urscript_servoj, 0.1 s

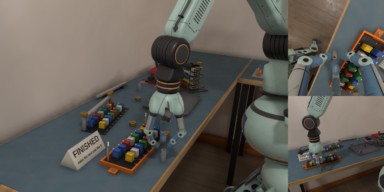R joints -59 34 109 -12 33 74, 226 413 70, 0 1 -100, 100 -9 0, 26, tips 0 -21 146, 18 10 146, -19 11 147. Torso joints 275. Base. Camera -42 1104 465, 41 -85 -34, -89 -45 5
servoj([-1.0283, 0.5926, 1.8964, -0.2157, 0.5843, 1.2929])
rq_move(207)
set_thumb([0.000, -0.021, 0.146])
set_index([0.018, 0.010, 0.146])
set_middle([-0.019, 0.011, 0.147])
set_torso([0.275])
set_base([0.000, 0.000, 0.0000])

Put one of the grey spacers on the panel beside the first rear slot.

servoj([-1.0242, 0.5953, 1.9029, -0.2173, 0.5743, 1.2940])
set_index([0.018, 0.010, 0.147])
set_middle([-0.018, 0.011, 0.146])
